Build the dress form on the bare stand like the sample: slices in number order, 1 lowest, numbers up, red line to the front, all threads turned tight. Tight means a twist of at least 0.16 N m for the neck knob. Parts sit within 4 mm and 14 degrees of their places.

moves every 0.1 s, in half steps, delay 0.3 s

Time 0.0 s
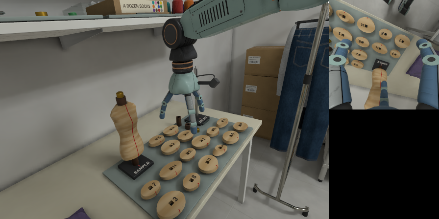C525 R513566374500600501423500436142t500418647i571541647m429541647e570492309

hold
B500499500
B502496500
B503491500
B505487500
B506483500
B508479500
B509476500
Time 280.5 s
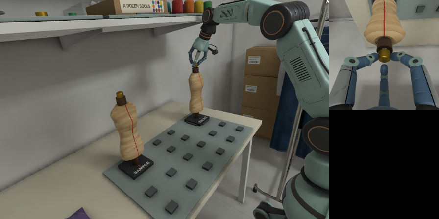C525 R541547501470589535406477476025t500478646i520512646m486509644e597504402

Rt500499500i501501500m499501500
Rt500497500i503502500m497502500
R500502500500500500500
hold
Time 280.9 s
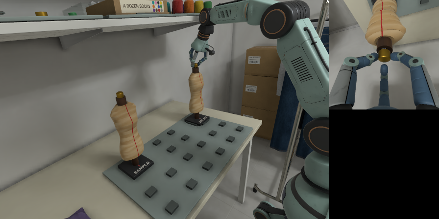C525 R541547501475589539403477490026t500477647i521512647m486509644e596503401

Rt500499500i500499500m497502501
Ri500499500m496502502
Rm496502502
hold
Rm498501501
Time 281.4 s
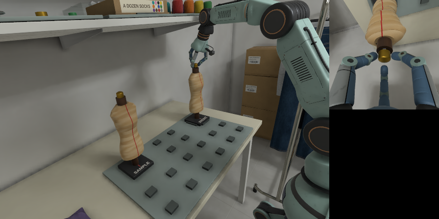C525 R541547501475589539403477490033t500475647i523513647m482511645e596503401

R500500500500498500500
R503500497499488496500
R505502496500474494500
R507504495499458490500
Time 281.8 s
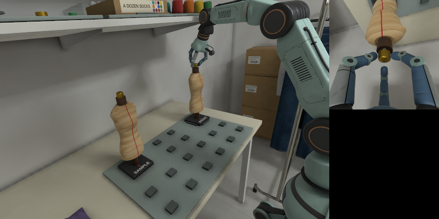C525 R541547501475589539403477490035t500475647i523513647m478513646e596503401

R508504493498450488500
R505504496499458490500
R503502497500474494500
R501500497499486498500
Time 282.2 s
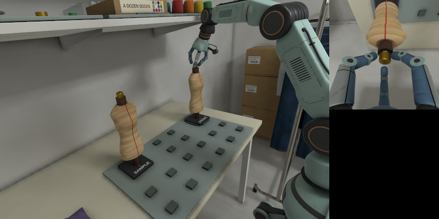C525 R543548500472591530409484463035t500475647i523513647m478513647e597505404

hold
R500500500500500500500
hold
R500500500502498499500i499500500
